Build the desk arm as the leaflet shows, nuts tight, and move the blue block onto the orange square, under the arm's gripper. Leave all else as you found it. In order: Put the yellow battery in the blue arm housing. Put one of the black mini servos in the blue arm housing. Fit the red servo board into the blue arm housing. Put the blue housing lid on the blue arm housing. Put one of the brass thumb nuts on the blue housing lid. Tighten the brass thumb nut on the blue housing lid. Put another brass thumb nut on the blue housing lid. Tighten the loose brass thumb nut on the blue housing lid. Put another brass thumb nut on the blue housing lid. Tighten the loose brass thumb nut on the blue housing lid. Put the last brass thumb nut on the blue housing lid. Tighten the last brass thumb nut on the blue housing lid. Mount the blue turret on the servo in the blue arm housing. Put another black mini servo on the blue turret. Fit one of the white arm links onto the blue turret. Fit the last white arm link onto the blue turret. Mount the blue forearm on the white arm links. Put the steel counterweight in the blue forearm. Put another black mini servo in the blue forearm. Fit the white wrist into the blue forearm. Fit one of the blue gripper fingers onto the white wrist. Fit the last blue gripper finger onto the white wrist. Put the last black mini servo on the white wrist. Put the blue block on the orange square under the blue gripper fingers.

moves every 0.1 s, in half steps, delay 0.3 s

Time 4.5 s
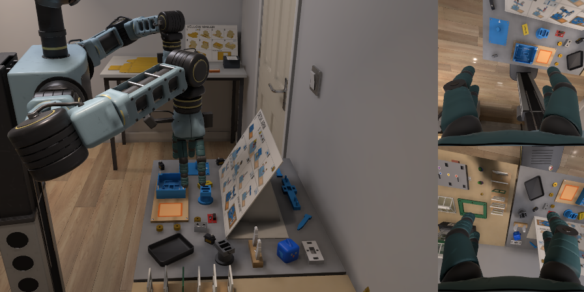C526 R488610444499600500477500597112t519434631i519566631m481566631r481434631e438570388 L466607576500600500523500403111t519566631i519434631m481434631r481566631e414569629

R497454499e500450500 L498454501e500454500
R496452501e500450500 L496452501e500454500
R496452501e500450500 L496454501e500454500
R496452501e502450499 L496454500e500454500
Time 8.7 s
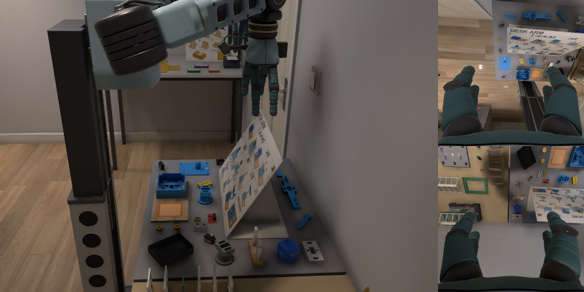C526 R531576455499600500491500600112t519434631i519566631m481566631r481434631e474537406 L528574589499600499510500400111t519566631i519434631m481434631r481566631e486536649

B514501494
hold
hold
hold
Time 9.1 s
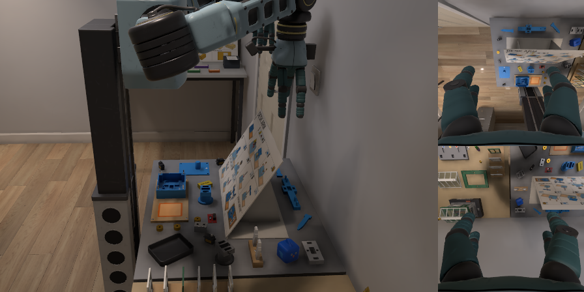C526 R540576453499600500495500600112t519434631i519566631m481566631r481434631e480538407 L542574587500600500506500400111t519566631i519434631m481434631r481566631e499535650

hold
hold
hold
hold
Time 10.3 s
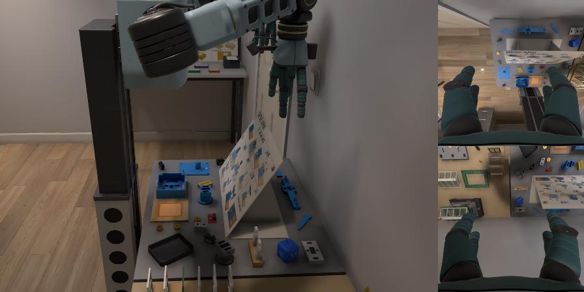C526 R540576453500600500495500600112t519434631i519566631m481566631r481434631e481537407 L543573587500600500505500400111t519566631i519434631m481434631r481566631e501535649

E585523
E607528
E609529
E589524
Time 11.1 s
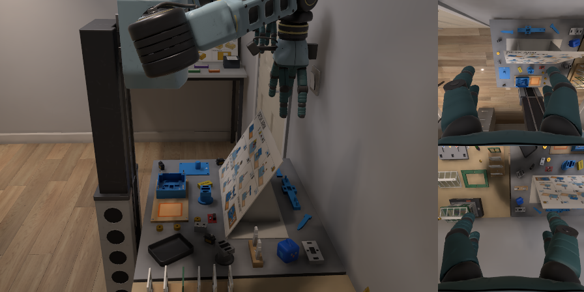C526 R540576453499600500495500600112t519434631i519566631m481566631r481434631e481537407 L543573587500600500505500400111t519566631i519434631m481434631r481566631e501535649

hold
hold
hold
B498500500
B488499501
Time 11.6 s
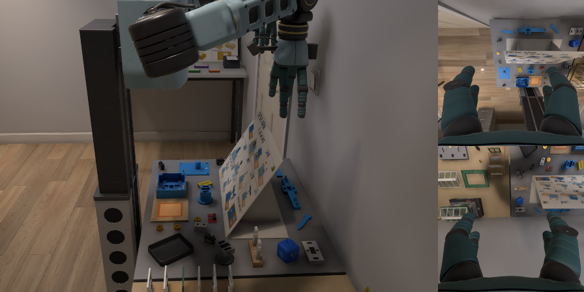C526 R540576453499600500495500600112t519434631i519566631m481566631r481434631e481537407 L543573587500600500505500400111t519566631i519434631m481434631r481566631e501535649

B473499502
B457498502
B448497503
B444497503
B448497503
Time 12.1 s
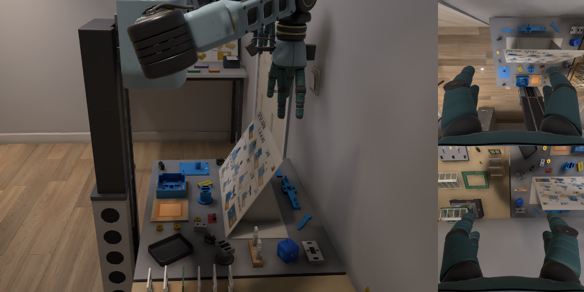C526 R538577453499600500495500600112t519434631i519566631m481566631r481434631e477538407 L540574587499600500506500400111t519566631i519434631m481434631r481566631e496535649

B459498502
B476499502
hold
hold
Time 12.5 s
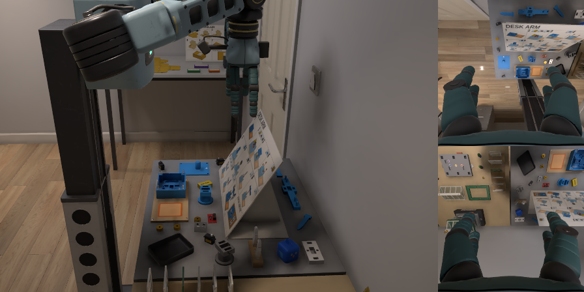C526 R510575451500600500494500600112t519434631i519566631m481566631r481434631e452537404 L511572585501600500506500400111t519566631i519434631m481434631r481566631e470535647

hold
hold
hold
hold
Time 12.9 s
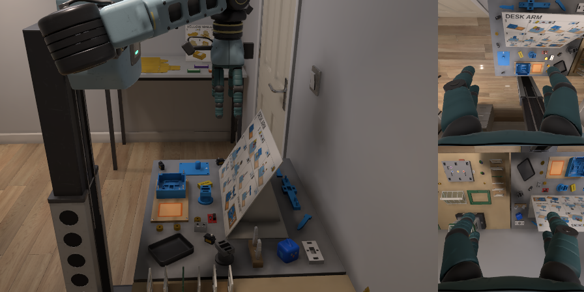C526 R510576451499600500493500600112t519434631i519566631m481566631r481434631e451537404 L511574585500600500507500400111t519566631i519434631m481434631r481566631e467536647

hold
hold
hold
hold
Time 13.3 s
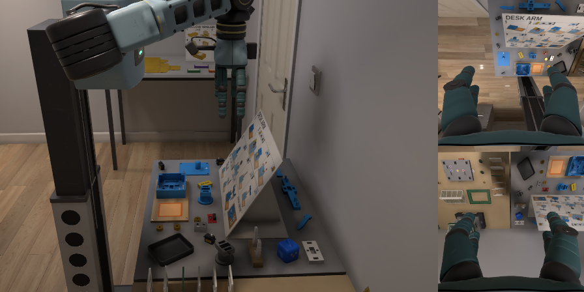C526 R508576451500600500493500600112t519434631i519566631m481566631r481434631e451538404 L509573585500600500507500400111t519566631i519434631m481434631r481566631e467535647

hold
hold
L489534491500480502500t500495500i500505500m500505500r500495500
L487576483500460504500t500488500i500512500m500512500r500488500
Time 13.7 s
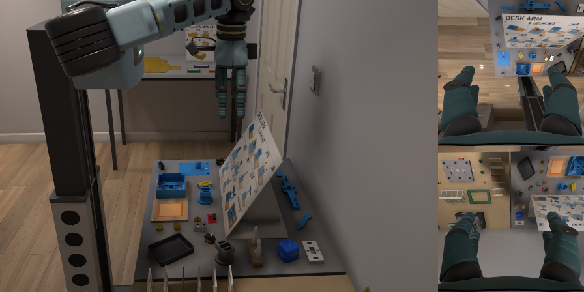C526 R510576451499600500493500600112t519434631i519566631m481566631r481434631e451537404 L510574585500600500507500400111t519566631i519434631m481434631r481566631e467535647

L486620475498438506500t500488500i500512500m500512500r500488500
L482646469497424508500t500489500i500511500m500511500r500489500
L478660467495416508500t500489500i500511500m500511500r500489500
L474664464495412508500t500490500i500511500m500511500r500489500e514552495
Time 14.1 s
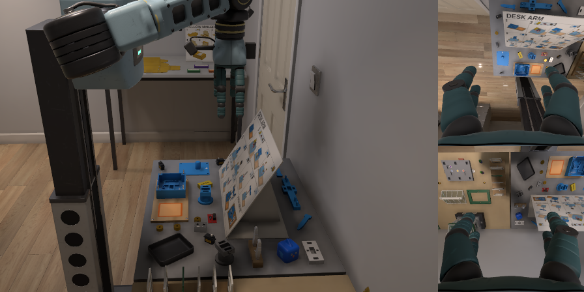C526 R509576451500600500493500600112t519434631i519566631m481566631r481434631e451537404 L509580583499600500518500402100t519558631i519441631m481441631r481559631e468538647

L472666464494412506500i500512501m500512501r500488501
L472666464494412504500i500503500m500503500r500497500
L472668464492412503500t500492499i500511499m500511499r500489499
L474668464492412503500t500480498i500527496m500527496r500473496
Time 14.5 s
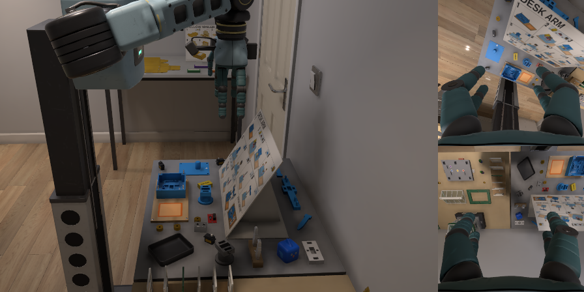C526 R509576451499600500493500600112t519434631i519566631m481566631r481434631e451537404 L507601579495600497554500416077t519546631i519452631m481452631r481548631e470544646

L474668464490410503500t500501500i500499499m500499499r500501499
L474668464490410501500i500491500m500491500r500509500e510578475
L472668464490410499500
L472668464490412497500
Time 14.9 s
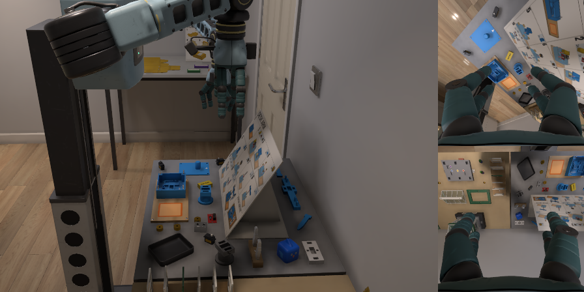C526 R509576451499600500493500600112t519434631i519566631m481566631r481434631e451537404 L503630572495599491589501454044t519532630i519471631m481471631r481529631e473557643

L472668464490412497500
L472666464490412497500
L474660464490416495500
L476644468490424495500e473596450
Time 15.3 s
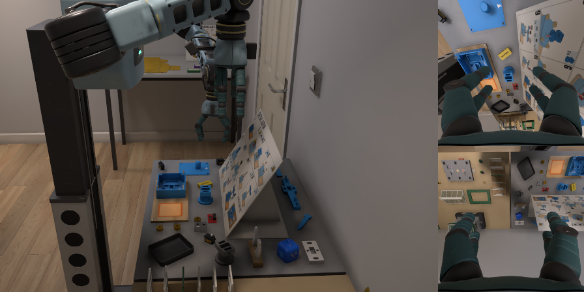C526 R509576451499600500493500600112t519434631i519566631m481566631r481434631e451537404 L500656567500599485600500501068t519542631i519458631m481458631r481542631e474571638

L481600479492446495500e478566463
L487556489
hold
L496506500500496498500
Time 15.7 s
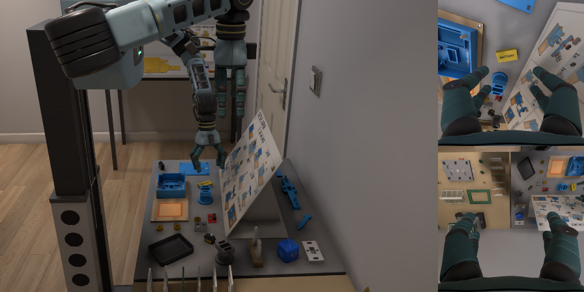C526 R509576451499600500493500600112t519434631i519566631m481566631r481434631e451537404 L497678561507598483592501539069t519543631i519457631m481457631r481543631e471583632

hold
hold
hold
L500518502500498500500t500495500i500505500m500505500r500495500
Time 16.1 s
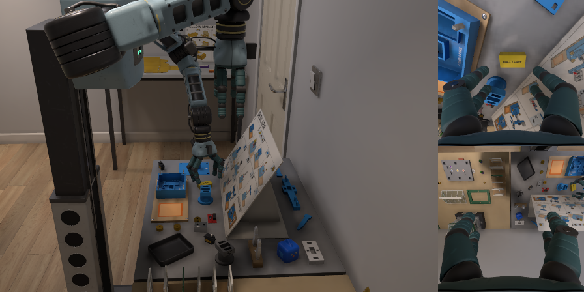C526 R509576451499600500493500600112t519434631i519566631m481566631r481434631e451537404 L495685560510598482586500551069t519543631i519457631m481457631r481543631e469588629

L500536502
L500546502t500495500i500505500m500505500r500495500
L500544500t500495500i500505500m500505500r500495500
L500530500t500495500i500505500m500505500r500495500
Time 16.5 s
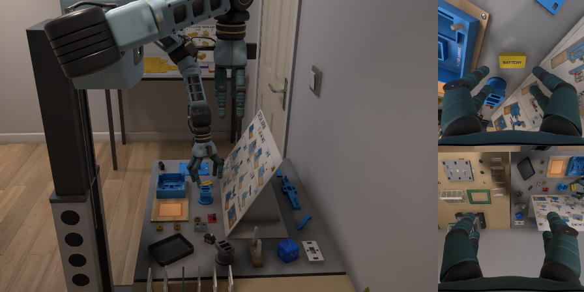C526 R509576451499600500493500600112t519434631i519566631m481566631r481434631e451537404 L496687560510598482586500551063t519539631i519460631m481460631r481540631e469589629

Lt500495500i500505500m500505500r500495500
Lt500495500i500505500m500505500r500495500
Lt500495500i500505500m500505500r500495500
Lt500495500i500505500m500505500r500495500
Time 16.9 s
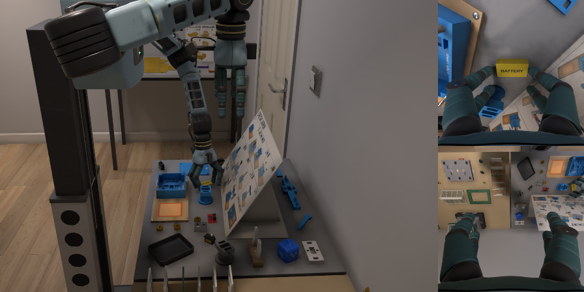C526 R509576451499600500493500600112t519434631i519566631m481566631r481434631e451537404 L496693560510598482586500551052t519534631i519465631m481465631r481535631e469592626

Lt500499500i500501500m500505500r500495500
Lt500501500m500505500r500495500
Lm500505500r500495500
Lm500505500r500495500
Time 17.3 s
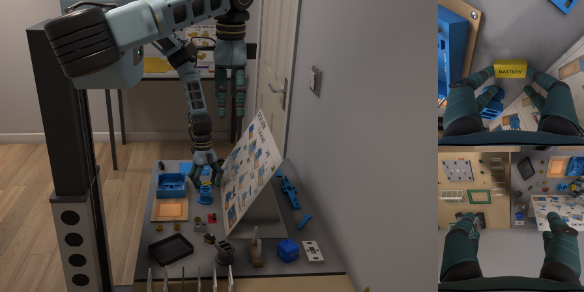C526 R509576451499600500493500600112t519434631i519566631m481566631r481434631e451537404 L496693560511598482586500551046t519530631i519468631m481470631r481530631e469592626

Lm500505500r500495500
Lm500505500r500495500
Lm500505500r500495500
Lm500505500r500495500
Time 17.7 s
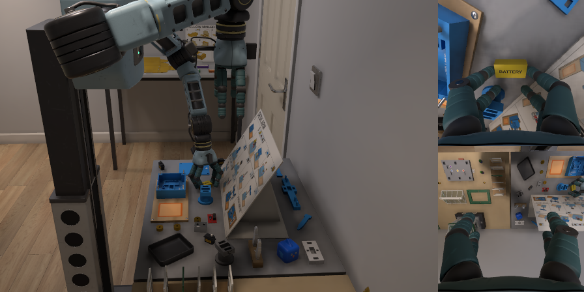C526 R509576451499600500493500600112t519434631i519566631m481566631r481434631e451537404 L496693560511598482586500551048t519531631i519467631m481475631r481525631e469592626

Lm500505500r500495500
Lm500505500r500495500
Lm500505500r500495500
Lm500505500r500495500
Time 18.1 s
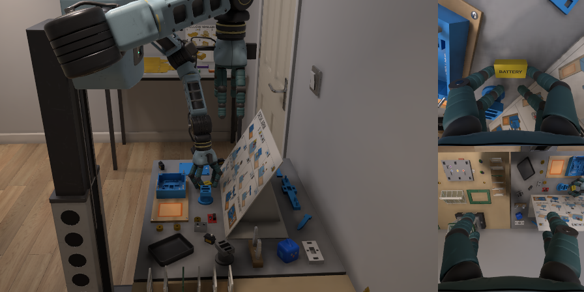C526 R509576451499600500493500600112t519434631i519566631m481566631r481434631e451537404 L496693560511598482586500551048t519531631i519467631m481482631r481519631e469592626

Lm500505500r500495500
Lm500505500r500495500
Lm500505500r500495500
Lm500505500r500495500
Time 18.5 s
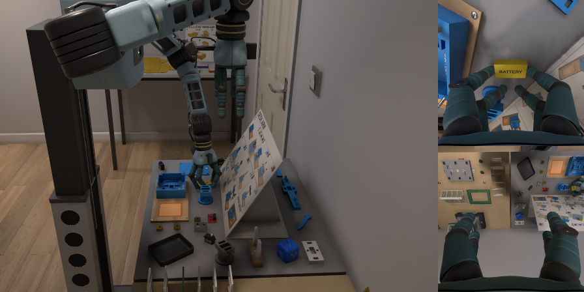C526 R509576451499600500493500600112t519434631i519566631m481566631r481434631e451537404 L496693560511598482586500551048t519531631i519467631m481487631r481513631e469592626

Lm500505500r500495500
Lt500495499i500507499m500506497r500494497
Lt500486496i500521494m500517490r500483490
Lt500478493i500533488m500527481r500473481
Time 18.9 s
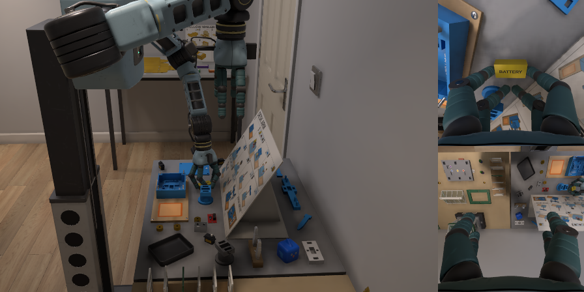C526 R509576451499600500493500600112t519434631i519566631m481566631r481434631e451537404 L496693560511598482586500551047t519531631i519468631m481493631r481507631e469592626

Lt500476492i500536486m500529479r500471479
Li500537485m500529479r500471479
Lm500529480r500471480
hold
hold
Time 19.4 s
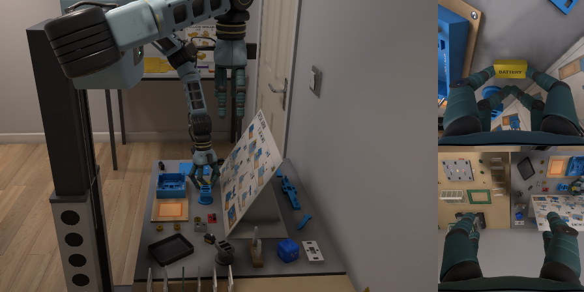C526 R509576451499600500493500600112t519434631i519566631m481566631r481434631e451537404 L496693560511598482586500551042t519528630i519470631m481495630r481505630e469592626

L492470501500502500500
L482440501500508500500
L450420501500518500500e495462546
L418418499500530500500e489462549
L388424497500538500500e481468547
L374436498500542500500e475476540
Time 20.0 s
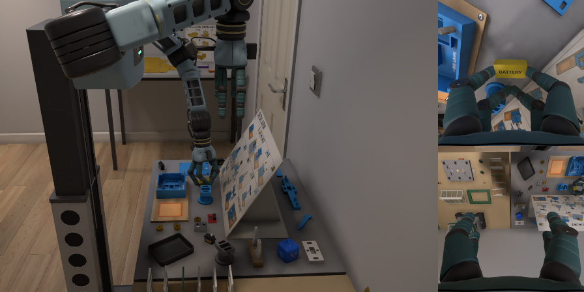C526 R509576451499600500493500600112t519434631i519566631m481566631r481434631e451537404 L494686560510598482587500549042t519528630i519470631m481495630r481505630e469589629

L368468497500544500500e474492526
L376504496500544500500
L406548498500542502500
L440574498500536502500
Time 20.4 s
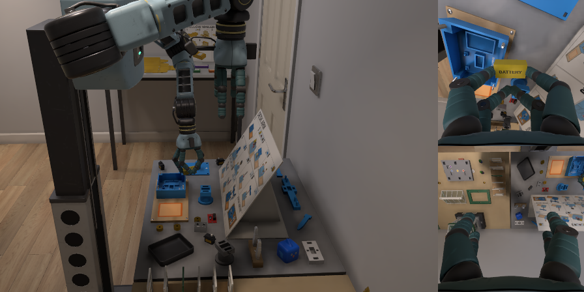C526 R509576451499600500493500600112t519434631i519566631m481566631r481434631e451537404 L476676559507598480596499530042t519528630i519470631m481495630r481505630e465585636

L470566500500526502500
hold
L494516502
hold
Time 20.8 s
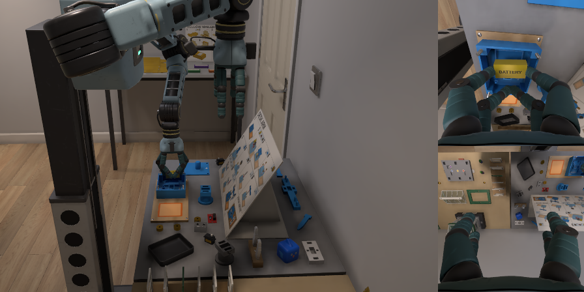C526 R509576451500600500493500600112t519434631i519566631m481566631r481434631e451537404 L465684559503598480599500511042t519528630i519470631m481495630r481505630e463588635

hold
hold
hold
hold
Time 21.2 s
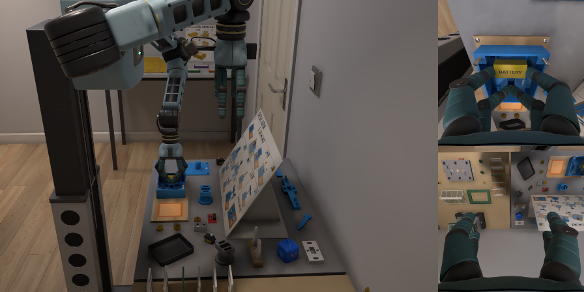C526 R509576451499600500493500600112t519434631i519566631m481566631r481434631e451537404 L464687559501598479600500507042t519528630i519470631m481495630r481505630e464590633

L500502500504500500500
L500506498508500501500
L500510498
L498512500506500500500
L498514500
L498514502
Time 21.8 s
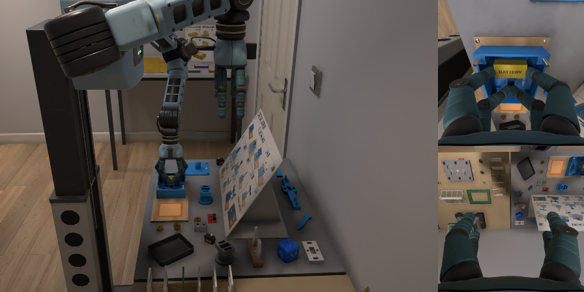C526 R509576451499600500493500600112t519434631i519566631m481566631r481434631e451537404 L464688559501598482600500507042t519528630i519470631m481495630r481505630e464591631

L498512502
L498498500
hold
hold
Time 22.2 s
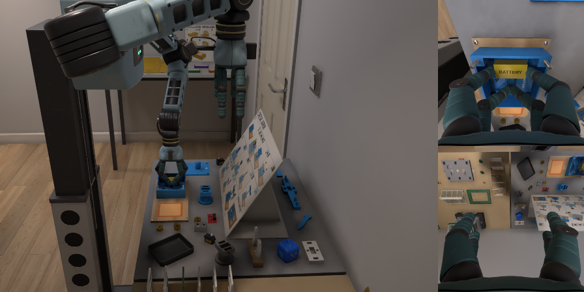C526 R509576451499600500493500600112t519434631i519566631m481566631r481434631e451537404 L464690559501599484600500507042t519528630i519470631m481495630r481505630e464592630

hold
hold
hold
L498492502
